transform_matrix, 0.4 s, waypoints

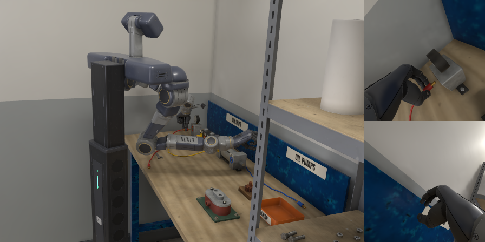R 460 -400 177, 71 -50 -50, 41 -29 87, 26, tips 15 27 124, 24 68 125, 7 68 125, -10 40 66, -21 39 60. L 604 293 54, 0 0 -100, -46 -89 0, 9, tips 15 -32 124, 23 -57 125, 6 -55 125, -10 -43 56, -22 -42 51. Base. Camera -872 -1371 745, 63 73 -28, 76 -65 3
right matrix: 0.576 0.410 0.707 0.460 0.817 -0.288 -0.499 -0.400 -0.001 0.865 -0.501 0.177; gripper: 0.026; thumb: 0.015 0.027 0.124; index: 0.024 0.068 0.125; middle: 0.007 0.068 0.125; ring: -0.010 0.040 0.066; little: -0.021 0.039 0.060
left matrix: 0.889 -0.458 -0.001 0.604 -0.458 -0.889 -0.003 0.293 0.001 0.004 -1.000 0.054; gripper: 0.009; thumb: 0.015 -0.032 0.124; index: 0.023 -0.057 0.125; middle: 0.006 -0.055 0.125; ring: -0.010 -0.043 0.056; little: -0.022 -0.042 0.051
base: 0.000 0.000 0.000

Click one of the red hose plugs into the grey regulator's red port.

right matrix: 0.576 0.410 0.707 0.460 0.817 -0.288 -0.499 -0.400 -0.001 0.866 -0.501 0.177; middle: 0.007 0.067 0.125
left matrix: 0.889 -0.458 0.010 0.615 -0.458 -0.889 -0.002 0.288 0.010 -0.003 -1.000 0.055; gripper: 0.000; thumb: 0.023 -0.080 0.095; index: 0.019 -0.033 0.113; middle: 0.004 -0.027 0.105; ring: -0.011 -0.042 0.056; little: -0.021 -0.042 0.051
